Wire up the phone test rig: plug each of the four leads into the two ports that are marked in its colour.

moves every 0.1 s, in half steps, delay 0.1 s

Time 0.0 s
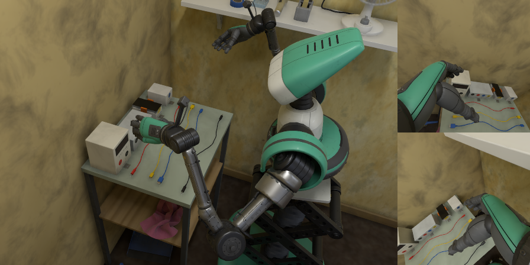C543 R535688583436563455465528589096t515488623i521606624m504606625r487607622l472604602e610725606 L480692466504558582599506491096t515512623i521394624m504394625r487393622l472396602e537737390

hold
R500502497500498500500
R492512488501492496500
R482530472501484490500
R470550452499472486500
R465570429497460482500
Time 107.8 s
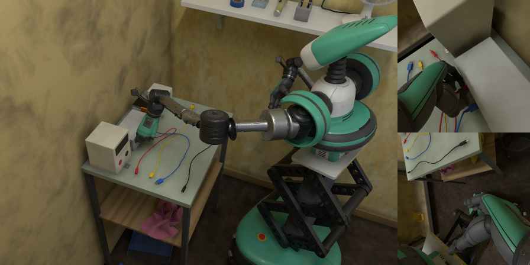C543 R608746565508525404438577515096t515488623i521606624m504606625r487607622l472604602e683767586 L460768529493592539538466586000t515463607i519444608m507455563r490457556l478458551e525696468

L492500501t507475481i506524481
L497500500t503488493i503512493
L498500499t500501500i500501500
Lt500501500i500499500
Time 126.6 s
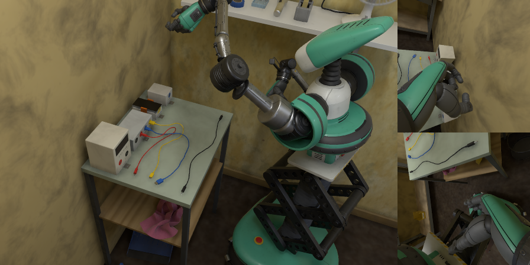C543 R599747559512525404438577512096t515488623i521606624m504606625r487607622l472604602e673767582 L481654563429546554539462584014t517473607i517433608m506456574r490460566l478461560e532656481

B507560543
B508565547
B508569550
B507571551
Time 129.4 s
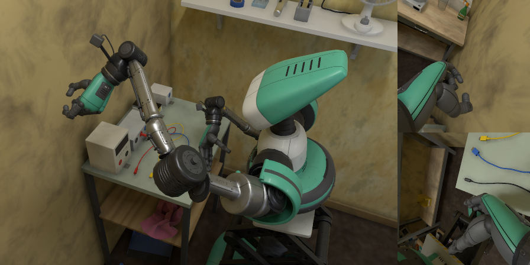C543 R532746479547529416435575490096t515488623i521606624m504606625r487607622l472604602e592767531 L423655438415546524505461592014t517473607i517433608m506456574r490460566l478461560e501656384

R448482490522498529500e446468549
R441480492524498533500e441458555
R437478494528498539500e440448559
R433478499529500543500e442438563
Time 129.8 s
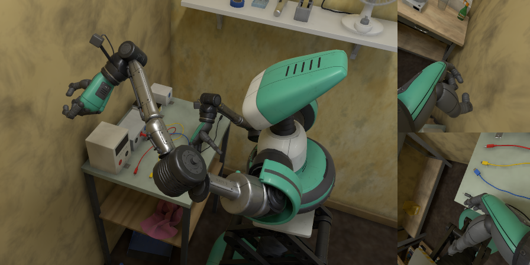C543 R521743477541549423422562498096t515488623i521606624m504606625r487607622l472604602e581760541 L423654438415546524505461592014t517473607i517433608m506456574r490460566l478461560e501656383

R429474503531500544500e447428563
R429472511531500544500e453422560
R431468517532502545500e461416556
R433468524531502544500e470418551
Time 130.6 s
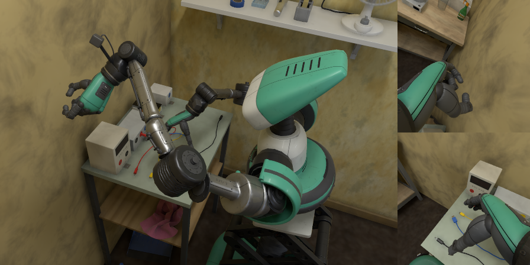C543 R492733485499589455401506514096t515488623i521606624m504606625r487607622l472604602e564730563 L423655438415546524505461592014t517473607i517433608m506456574r490460566l478461560e501656384

R472476524515500520500e503458518
R482482516510500513500e504472511
R491490508505500507500e504484508
R497496503502500504500e500496500
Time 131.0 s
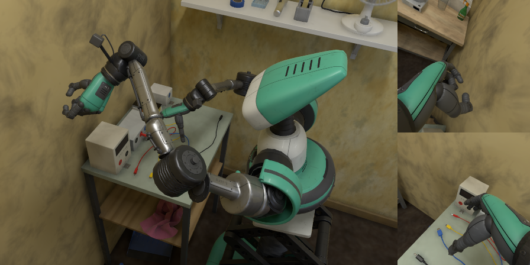C543 R485728490485593465401489513096t515488623i521606624m504606625r487607622l472604602e564720567 L423654439415546524505461592014t517473607i517433608m506456574r490460566l478461560e501656384

R500500500e500502500
hold
hold
hold
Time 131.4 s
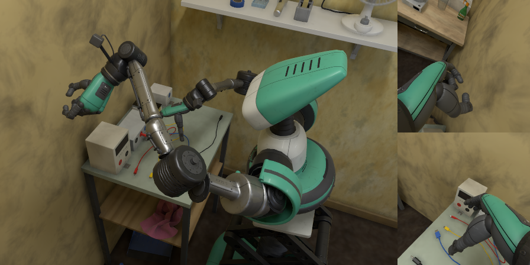C543 R485727490484593466402488513096t515488623i521606624m504606625r487607622l472604602e565720567 L423655438415546524505461592014t517473607i517433608m506456574r490460566l478461560e501656384

Ri498500500m500487500r500495501
Ri496500500m500461491r500472499l501485506
Ri495500500m501443468r501440477l505454502
Rm502453453r502441452l507437478
Ri498500500m502476459r504465447l506452454
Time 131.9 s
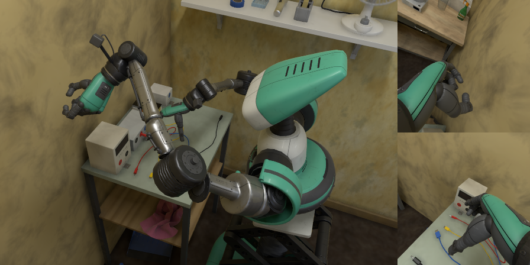C543 R485727490484593466402488513084t515488623i517606624m504567615r486575619l473586609e565720567 L423655438415546524505461592014t517473607i517433608m506456574r490460566l478461560e501656384

Rr502492467l504480458
Rr500500488l501498479
Rl500501493
R498506499501502498500t500504501i500496501r500500498l501501496
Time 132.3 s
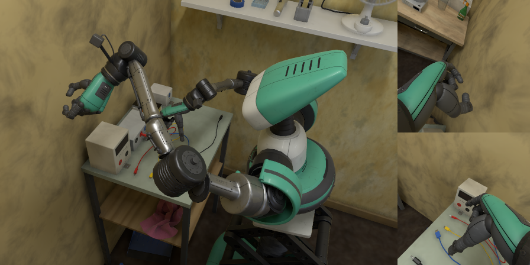C543 R485727490484593466402488513072t515488623i516605624m506543575r490540568l478538563e565720567 L423655438415546524505461592014t517473607i517433608m506456574r490460566l478461560e501656384

R491520495505504497500t500510501i500490501r500500499
R479544488511506493500t500511501i500489501
R464576480517508489500t500512500i499487497
R452598476522512487500t500511495i499487489
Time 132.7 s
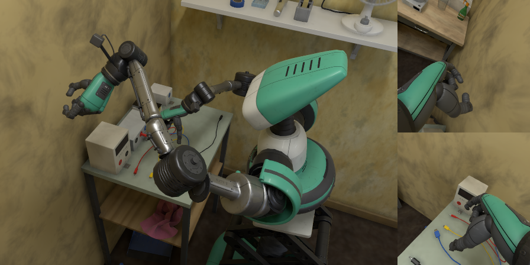C543 R483732490485594470402490515058t515497624i516596625m506543575r490540566l479539560e562721565 L423654439415546524505462592014t517473607i517433608m506456574r490460566l478461560e501656384

R451608474524512487500t500512488i501486483
R458606478524512487500t500512483i501489486
R473598482520512488500t501509487i502490493
R486582488516510493500t501511492i501490498
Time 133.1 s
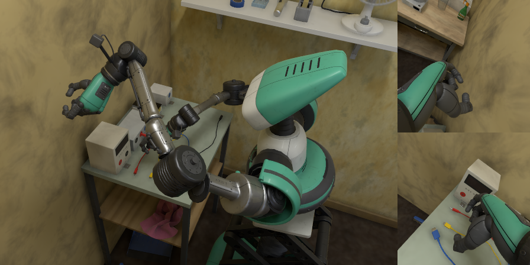C543 R474753485494599485402497522034t516512614i516578610m506543575r490540566l479539559e550726555 L423655438415546524505461592014t517473607i517433608m506456574r490460566l478461560e501656384

R495558493512506495500t501510497i501495499
R498534496t501510499i500495500
R500516500501502498500t500502499i501496498m500500499r500500499
Rt499495500i500499500m500501500r500501500
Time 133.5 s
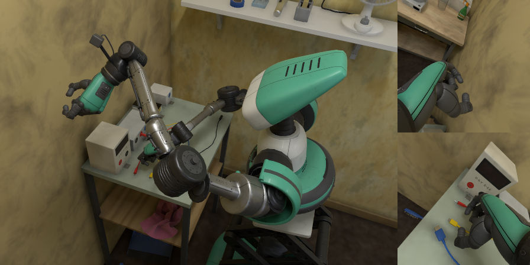C543 R472766484498600494404499527017t517524606i517569607m506543575r490540566l479539559e547729550 L423655438415546524505461592014t517473607i517433608m506456574r490460566l478461560e501656384

Rt500499500i500498500r500500501
R500498500t501503500r500500501
Rt501504500
Rt500503500i500498500m500499500r500500499
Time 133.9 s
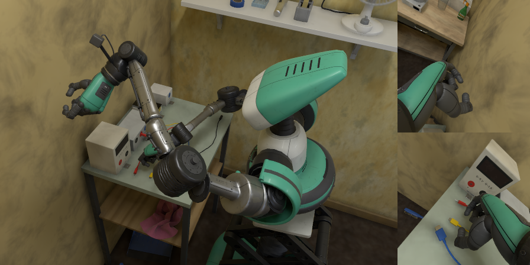C543 R472767484498600494404500527017t517524606i517567607m506544574r490540567l479539559e547729550 L423655438415546524505461592014t517473607i517433608m506456574r490460566l478461560e501656384

Rt501511496i502488495m500499498r500500498l500500498
R500498500t500502500i500500501m500499500r500500499l500500501
Ri500503501l500500501
Rr500500501l500500501
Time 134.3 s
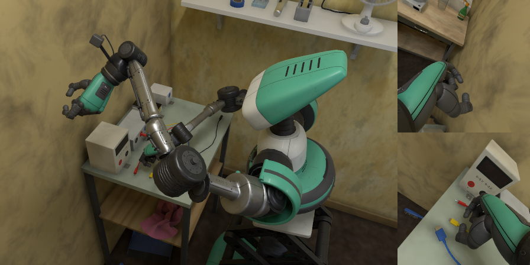C543 R472767484498600494404500527004t518532604i519559605m506543573r490540565l479539558e547729550 L423655438415546524505461592014t517473607i517433608m506456574r490460566l478461560e501656384

Rm500501500
hold
R500508497
R500518497502498501500
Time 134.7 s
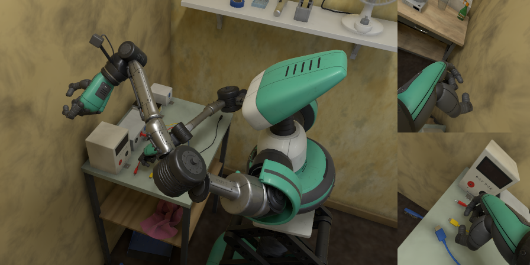C543 R472767484498600494404500527012t517528606i518566608m506544574r490540566l479539560e547729550 L423655438415546524505461592014t517473607i517433608m506456574r490460566l478461560e501656384

R500532497
R497540497
R497540497
R500532497500498500500
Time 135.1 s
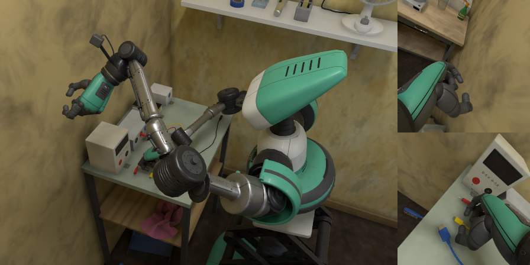C543 R471773483498600495403499526012t517528606i518566608m506544574r490540566l479539560e547731549 L423655438415546524505461592014t517473607i517433608m506456574r490460566l478461560e501656384

R501522498
R500514500e505512494
R500508500
Ri499500500
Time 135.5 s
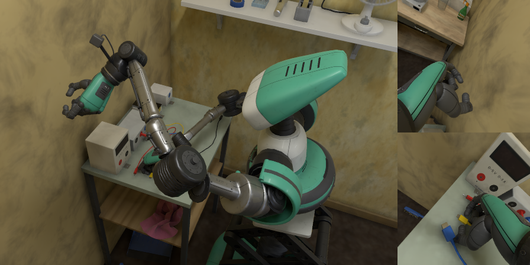C543 R471777483498600495403499525012t517528606i518566607m506544574r490540566l479539560e548733548 L423654439415546524505461592014t517473607i517433608m506456574r490460566l478461560e501656384

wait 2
Rt501501501i500499501
Rt500504501i500496501
hold
Rt501504500i501495500
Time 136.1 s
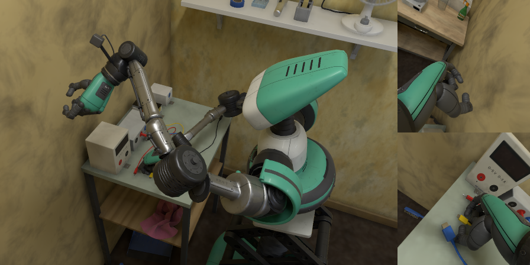C543 R471777483498600495403499525011t517529606i517565608m506544574r490540566l479539560e549734548 L423655438415546524505461592014t517473607i517433608m506456574r490460566l478461560e501656383

R500506500i501495500
Rt501502500i501495500
Rt500502500i500495500
Rt500503500i500495500
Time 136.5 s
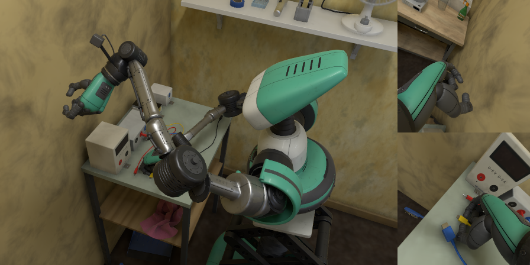C543 R471777483497600495403499525005t518532606i518560608m506544574r490540566l479539560e549734548 L423654438415546524505461592014t517473607i517433608m506456574r490460566l478461560e501656383

Rt500501500i499500500
Rt500501499i500498499m500500499r500500499l500500499
Rt501502498i501497498m500500497r500500497l500500497
Rl501500497
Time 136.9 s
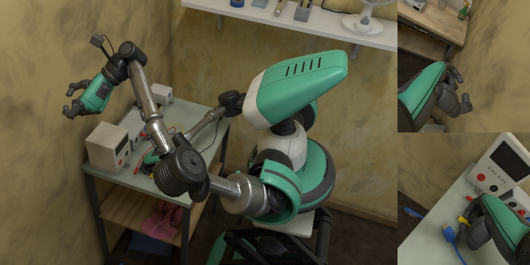C543 R471777483497600495403499525003t517533606i518558608m506544574r490540566l479539560e549734548 L423655438415546524505461592014t517473607i517433608m506456574r490460566l478461560e501656383

Rt500503499m500500497r500500497
Ri500496499m500500497r500500497l501501498
hold
Rm500500497r500500497l500500498
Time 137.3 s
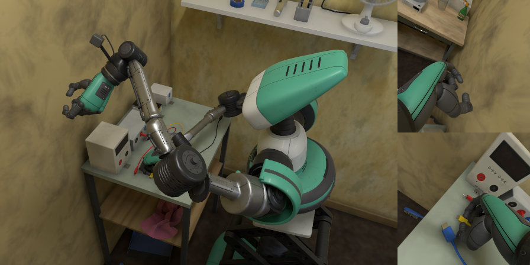C543 R471778483497600495403499525002t518534605i519558607m507544570r490540562l479539556e549734548 L423654438415546524505461592014t517473607i517433608m506456574r490460566l478461560e501656384

R502502501t500502499m500500497l500500498
R502498501
R502490501m500500497r500501498l500501498
R502482501
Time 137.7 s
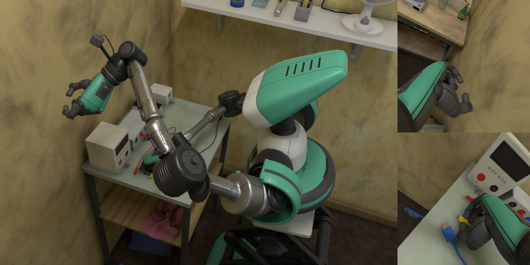C543 R471777483498600495403499525002t518534606i518558607m507544566r490540559l479540554e549734548 L423655438415546524505461592014t517473607i517433608m506456574r490460566l478461560e501656383

R500474503500506500500
R500474503500514500500r499501499
R498474506500528500500
R496476515501542498500e473478485
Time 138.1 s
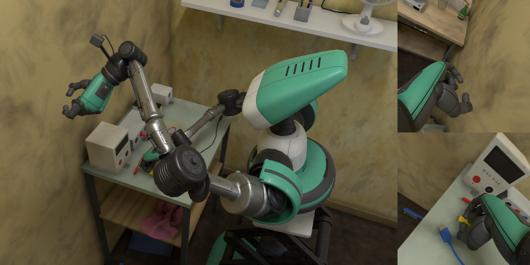C543 R471774484498600495404499528002t518534606i518558608m507544564r490541558l479541552e548732548 L423654438415546524505461592014t517473607i517433608m506456574r490460566l478461560e501656384

R495476519501554498500e460458485
R495476522500560500500e456444484
R495478522500562500500e456440478
R494476523502564501500e459438474
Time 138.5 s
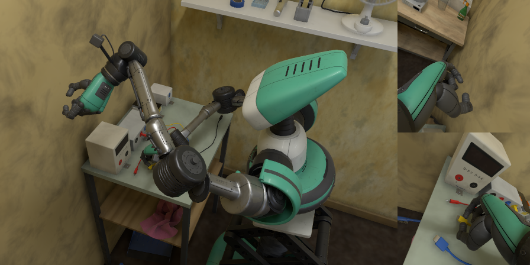C543 R471769487496600496421499561002t518534606i518558608m507544564r490541557l478541552e541726545 L423655438415546524505462592014t517473607i517433608m506456574r490460566l478461560e501656384

R495476522503564500500e460438469
R495476522500564500500e465440468
R495476522500564500500e469442469
R495474525500562500500e473442467
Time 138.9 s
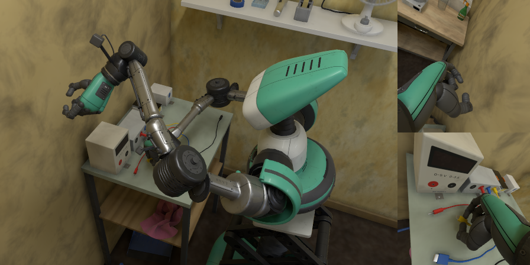C543 R469764491494600498455499589002t518534606i518558608m507544564r490541557l478541552e533713539 L423655438415546524505461592014t517473607i517433608m506456574r490460566l478461560e501656384

R498476537501560498500e483446480
R503476555500558500500e494450498
R510478584500552500500e509444523
R514476611500548500500e522428539
